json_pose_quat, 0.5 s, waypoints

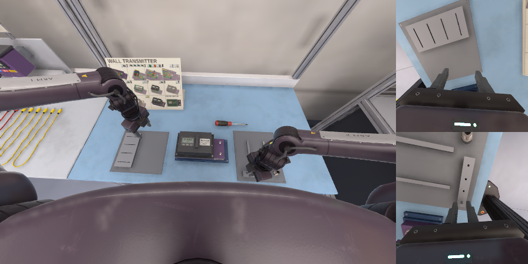R 266 -246 62, 0 0 -100, -98 -20 0, 20. L 447 264 135, 0 0 -100, 91 -41 0, 64. Base. Head 0 60. Camera 122 0 692, 49 0 -87, 0 -100 0
{"right": {"position": [0.266, -0.246, 0.062], "rotation": [0.001, -0.775, 0.631, -0.001], "gripper": 0.020}, "left": {"position": [0.447, 0.264, 0.135], "rotation": [0.002, 0.839, 0.544, -0.001], "gripper": 0.064}, "base": [0.000, 0.000, 0.000], "head": [0.001, 1.051]}

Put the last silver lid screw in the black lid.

{"right": {"position": [0.267, -0.245, 0.034], "rotation": [-0.002, -0.778, 0.628, -0.003]}}
